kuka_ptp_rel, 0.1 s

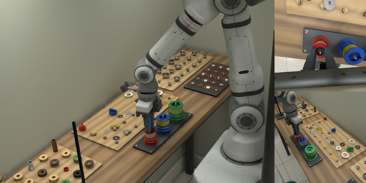R joints -20 4 136 0 40 11, 370 114 74, 0 0 -100, 17 -99 0, 20. Torso joints 370. Camera -362 1234 994, 49 -71 -50, -84 -53 -7

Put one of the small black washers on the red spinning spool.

PTP_REL {A1 0.07, A2 0.19, A3 0.01, A4 0.01, A5 -0.18, A6 -0.08}
GRIP(16.1)
